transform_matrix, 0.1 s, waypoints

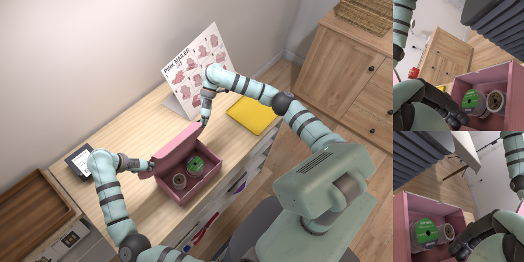R 551 -143 194, 14 21 -97, -60 79 9, 20, tips 12 22 105, 17 55 105, 4 55 105. L 553 161 193, 13 -22 -97, 60 79 -9, 21, tips 12 -21 105, 17 -53 105, 3 -57 105. Base. Camera 102 321 1131, 39 -37 -84, -71 -71 -2
right matrix: -0.785 -0.604 0.136 0.551 -0.573 0.792 0.212 -0.143 -0.236 0.088 -0.968 0.194; gripper: 0.020; thumb: 0.012 0.022 0.105; index: 0.017 0.055 0.105; middle: 0.004 0.055 0.105
left matrix: -0.787 0.602 0.133 0.553 0.570 0.793 -0.215 0.161 -0.235 -0.093 -0.967 0.193; gripper: 0.021; thumb: 0.012 -0.021 0.105; index: 0.017 -0.053 0.105; middle: 0.003 -0.057 0.105
base: 0.000 0.000 0.000

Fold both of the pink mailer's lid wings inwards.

right matrix: -0.785 -0.605 0.136 0.550 -0.573 0.792 0.212 -0.140 -0.236 0.089 -0.968 0.194; gripper: 0.019; thumb: 0.013 0.020 0.105; index: 0.017 0.052 0.105; middle: 0.004 0.052 0.105
left matrix: -0.791 0.596 0.139 0.550 0.564 0.799 -0.209 0.160 -0.235 -0.087 -0.968 0.193; thumb: 0.013 -0.019 0.105; index: 0.017 -0.049 0.105
